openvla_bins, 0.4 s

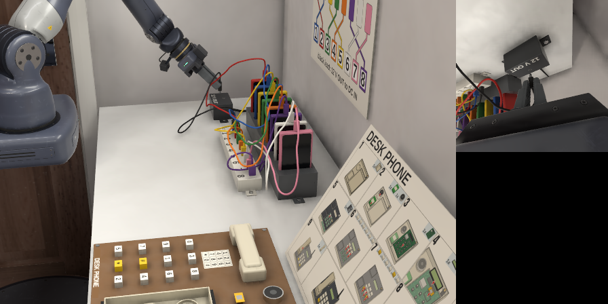R -33 -196 1844, 71 66 25, 11 -45 89, 10. Base. Camera 1535, -1 -90 -44

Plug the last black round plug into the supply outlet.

135 130 129 128 128 128 0 128 128 128
